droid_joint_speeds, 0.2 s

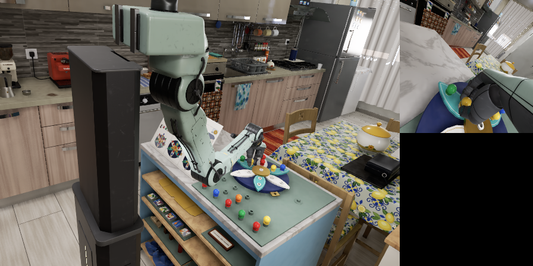R joints -18 24 81 5 -66 -8, 708 237 65, 4 2 -100, 91 42 5, 12, tips 20 40 148, 31 71 150, 8 71 150, -13 52 68. Torso joints 737. Base. Camera -307 -632 812, 55 72 -43, 82 -56 11

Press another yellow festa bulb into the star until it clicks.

[0.00, 0.00, -0.03, 0.00, 0.03, 0.00, 1.00, 0.000, 0.000, 0.000, 0.000, 0.000, 0.000, 0.000, 0.000, 0.000, 0.000, 0.000, 0.000, 0.000, 0.000, 0.000, 0.00]
